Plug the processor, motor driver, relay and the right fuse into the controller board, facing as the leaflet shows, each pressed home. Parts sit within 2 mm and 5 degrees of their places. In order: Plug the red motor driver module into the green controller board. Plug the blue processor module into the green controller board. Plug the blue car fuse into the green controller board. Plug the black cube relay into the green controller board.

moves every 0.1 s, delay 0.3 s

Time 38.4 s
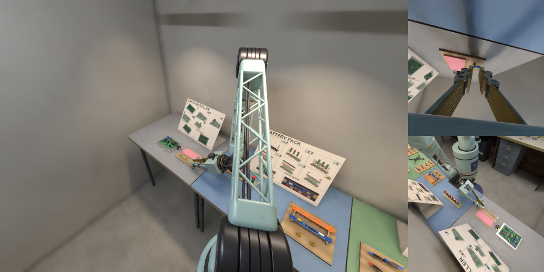C538 R484690427431554547448507415018e547528419

R477494518506484482500
R476497520506484481500
R475498520506485480500
R475498520506486480500
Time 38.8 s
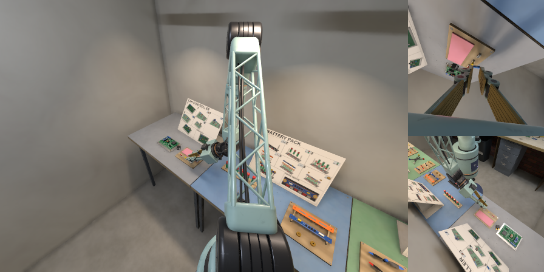C538 R476684434435567536472523407018e529508410

R475498521506486480500
R474498522506486479500
R473499521506487479500
R473498522507488479500
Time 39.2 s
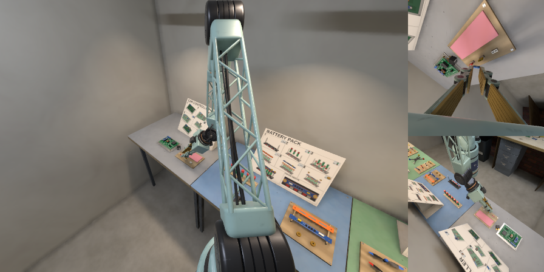C538 R465684443448581527504534406018e509498401

R472498523507488479500
R472498523507488478500
R471498524508488478500
R470497526508489478500
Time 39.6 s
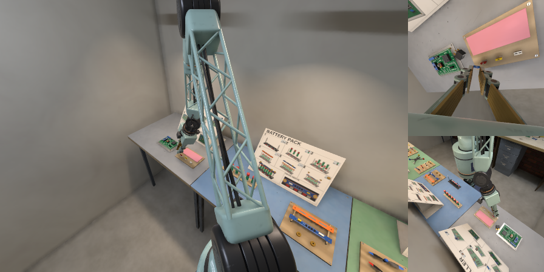C538 R454683452469591525535536413018e488494393

R469496529508491478500
R471499527507493478500
R473501526507493479500
R479508520507494482500
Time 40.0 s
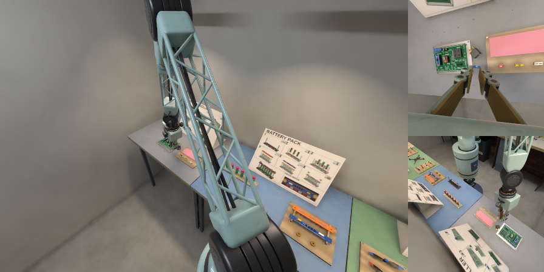C538 R442684462494595531560528426018e467498388

R486514513506496485500
R493515507505498491500
R497513502503499495500
R500508499
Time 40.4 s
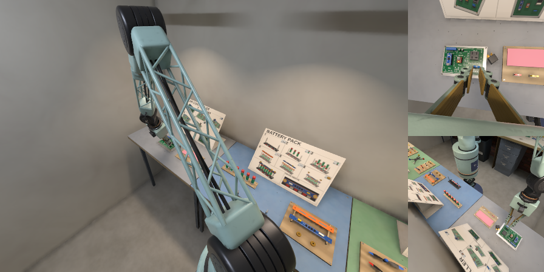C538 R432685471518591538573514434018e449510387

hold
hold
R501501500
hold
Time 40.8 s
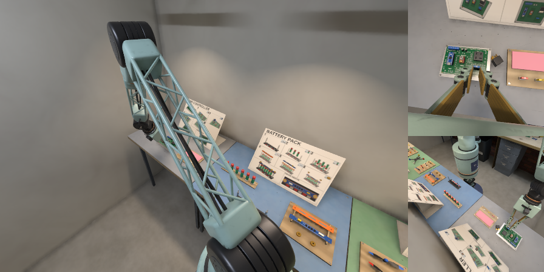C538 R430689472523588542575511435018e445514388

hold
R500502500
R500503499
R500504499
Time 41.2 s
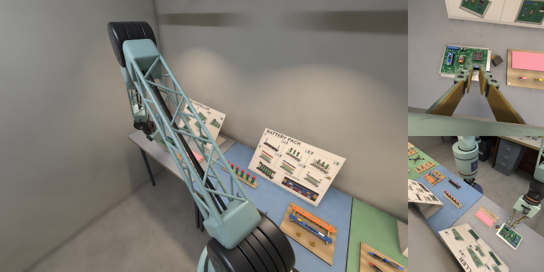C538 R430689472523588541575511435018e446514388

R501503500
R501503500499500500500
R502503499
R502503500497500498500
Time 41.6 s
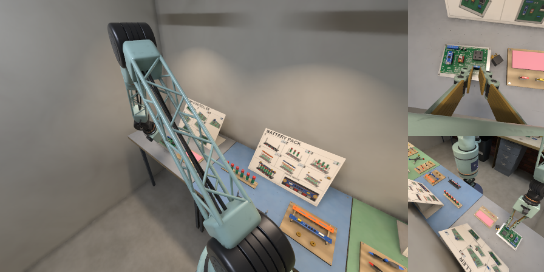C538 R430690472523588541575511435018e445514388

R500504501495500495500
R499505502495500495500
R499507502498499497500
R501509501
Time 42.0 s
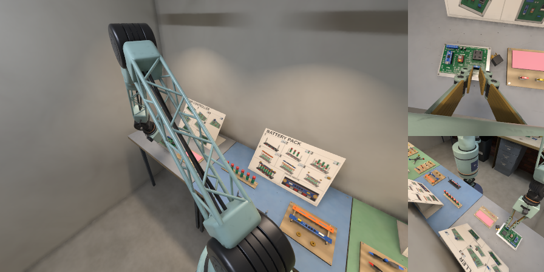C538 R430691472525589538575506435018e444517389

R501511502499499501500
R501512501
R502512501
R502511501498500501500
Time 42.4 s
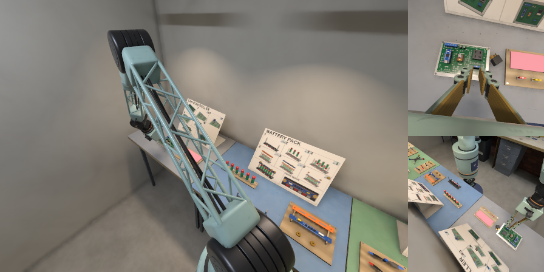C538 R430691473530589535576500435018e443519390

R502508501
R501503500499500500500
R501499499501500500500
R500498499
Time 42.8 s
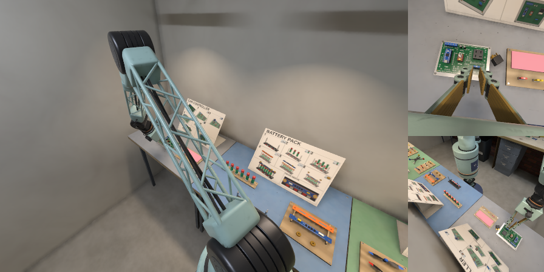C538 R430692473530589535576500435018e443519390

R500497500
R500497500500500499500
hold
hold
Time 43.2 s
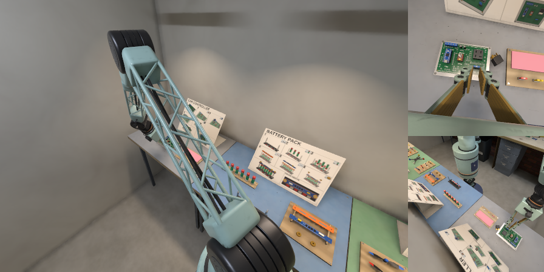C538 R430692472529589535576500435018e443519390

R500500500500500500500
hold
hold
hold
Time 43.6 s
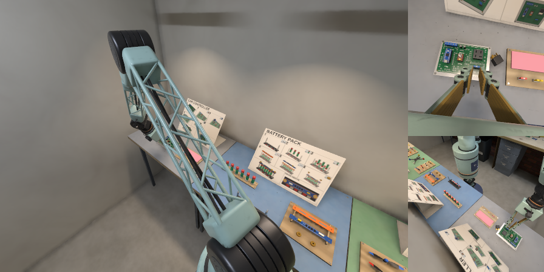C538 R430692473530589535576500435018e443519390

R500500500500500500510
R500500500500500500508
hold
hold
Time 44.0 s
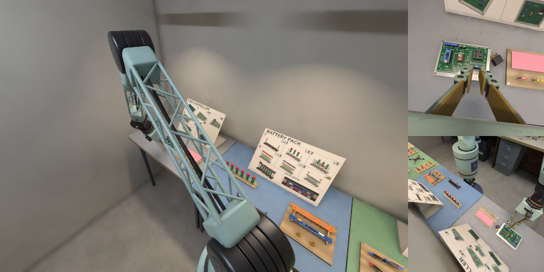C538 R430692473530589535576500435018e443519390

hold
R500495499501499499500
R500489498502497497500
R502487497504493494500
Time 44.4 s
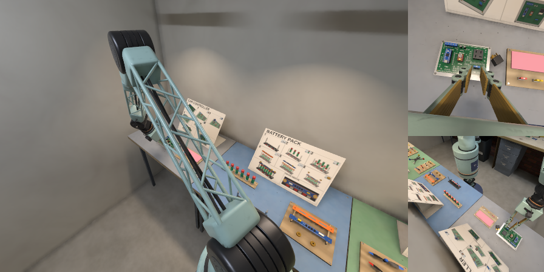C538 R430692473530589535576500435026e443519390

R506490497506490492511
R511494496508488491500
R516496496508487491500
R518498496507487491500
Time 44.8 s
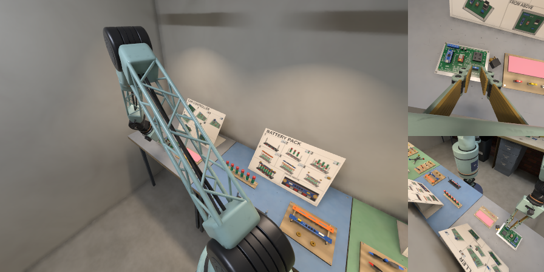C538 R431688472532584543582498443028e441516386

R519499496507486493500
R517499495506486495500
R518499495505487497500
R518499496504487499500
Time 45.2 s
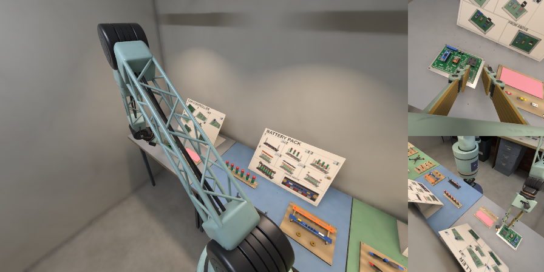C538 R439686470531575559592493461037e441514384

R518499496503487501500
R517500496501488503500
R515502496500489505500
R510506498500492504500
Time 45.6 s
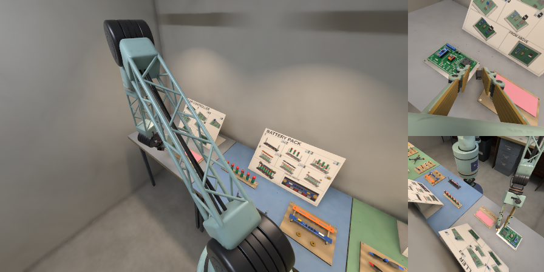C538 R447686468519570569598494480037e447512387

R504509501500495503500
R500508502
R500503501
hold
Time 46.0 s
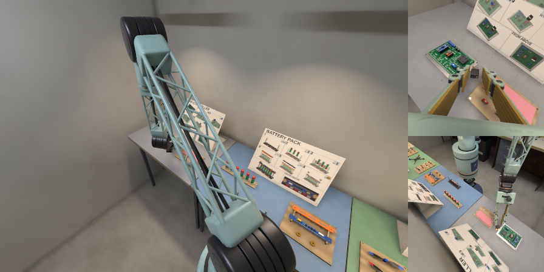C538 R451688467506570571600500493037e455512393

hold
hold
hold
R501505502
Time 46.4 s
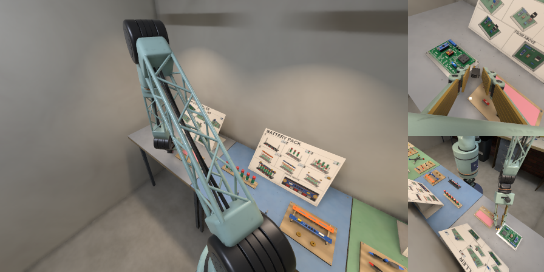C538 R451689467505571571600500493037e455512393

R501511503
R501514504
R500512503500499500500
R500510502
R500507501
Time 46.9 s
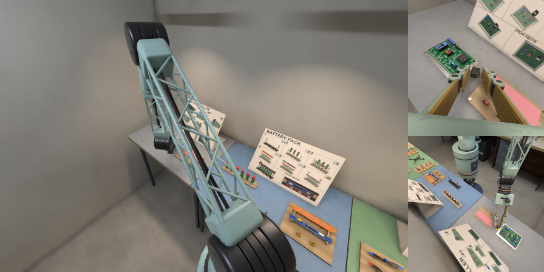C538 R451692468505571571600500493037e454516395

hold
hold
R500500500
R500500500500500500463
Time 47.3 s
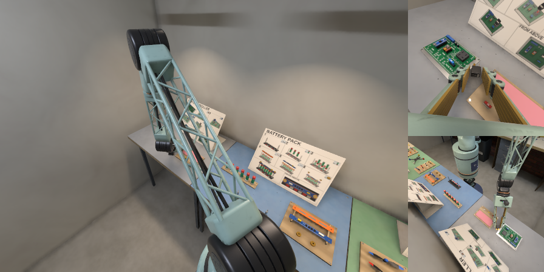C538 R451696469505571571600500493037e454519397

hold
R500500500
hold
hold
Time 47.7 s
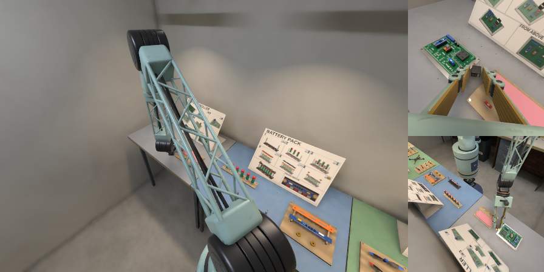C538 R451696469505571571600500493032e454519397

hold
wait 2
R501496500499503501500
R501493500498505503500
R500492500496509504500
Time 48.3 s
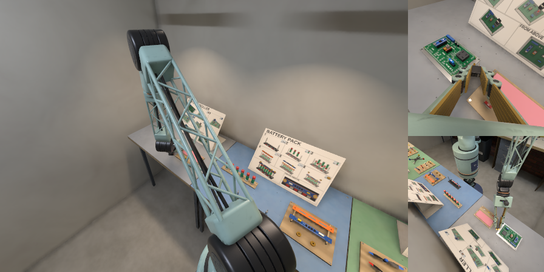C538 R451696469505571571600500493026e454519397

R500493501495513506500
R499493500494515509500
R500492500493517511500
R500491501492518512500
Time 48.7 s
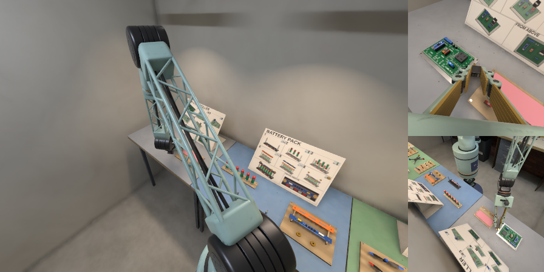C538 R451693469508574567598505483026e455514394

R500492500492518513500
R499493502492518514500
R498493503493517515500
R498494504493517516500
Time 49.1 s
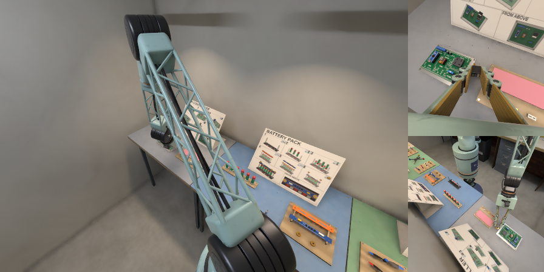C538 R451690469512582557588517456026e459507391

R498494505493517516500
R497495505493517517500
R497496506494517517500
R497497506494516517500
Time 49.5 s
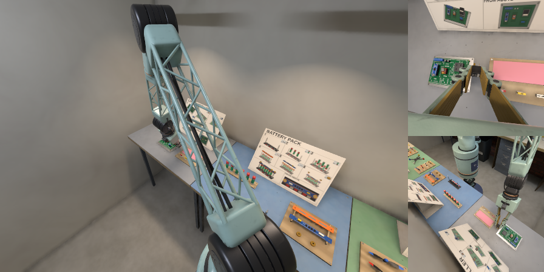C538 R451687470506589545567530432026e467503392

R497497507494516517500
R497497508494515518500
R497497507494515518500
R497497507494516518500
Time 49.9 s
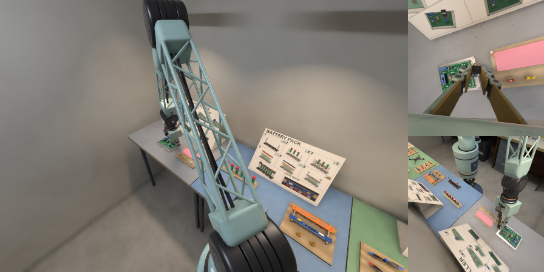C538 R449686472494593536538536415026e475501394

R496497507495516518500
R498498507495516518500
R497498507495516518500
R498499506495515518500
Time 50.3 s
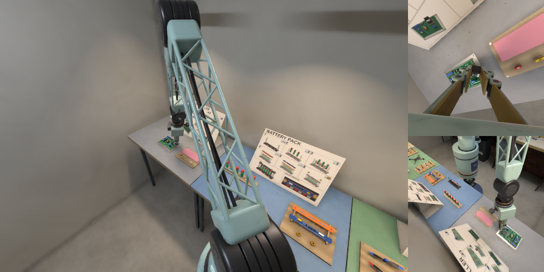C538 R447685475478592532506534406026e484502398

R497499506496516518500
R498499506497516518500
R497499506497516518500
R498498507497515517500
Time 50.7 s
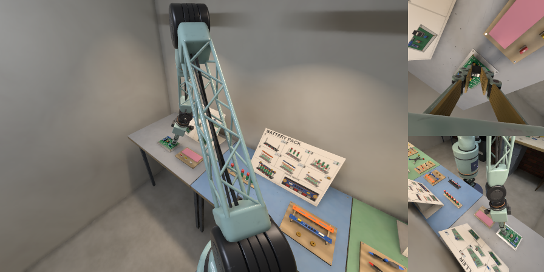C538 R446683478463587533474524407026e491504402

R498500505498514515500
R498503502498513513500
R499505501499511511500
R500506500499507507500
